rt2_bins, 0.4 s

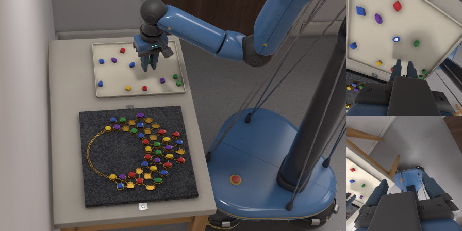R 532 11 141, 0 0 -100, 0 -100 0, 94. L 435 303 54, 0 1 -100, -65 -76 0, 19. Base. Camera -69 1438 1387, 21 -58 -79, -90 -44 9

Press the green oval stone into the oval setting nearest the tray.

0 128 128 128 128 128 128 0 144 93 119 128 128 84 204 128 128 128
